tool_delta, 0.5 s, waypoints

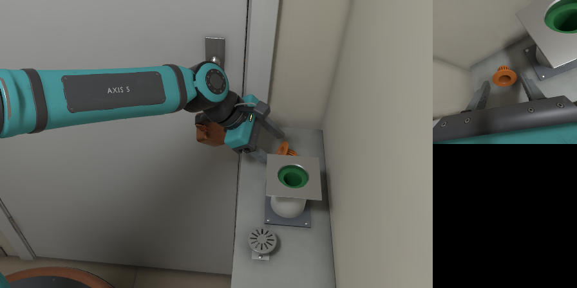R 125 699 627, 69 72 -4, -26 19 -95, 65. Camera 739, 0 74 68, 100 0 0

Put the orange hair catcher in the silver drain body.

R497500512500500500500
